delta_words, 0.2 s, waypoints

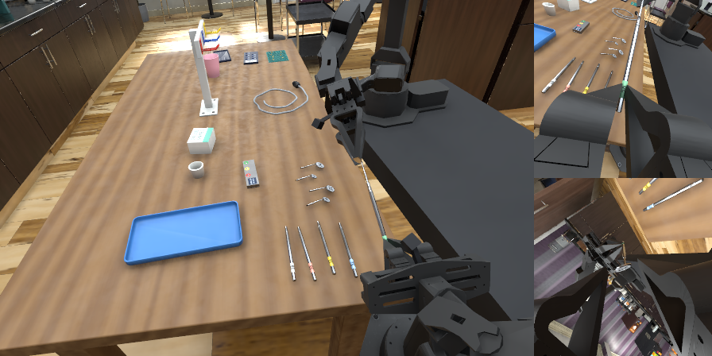R 131 321 430, 13 49 -86, 28 82 51, 37. L 155 391 288, -12 44 89, 99 -2 14, 5. Camera 1315, -5 64 76, 100 7 0

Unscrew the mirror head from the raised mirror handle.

R right 0 cw 2 tipright 3 close 1 L close 4
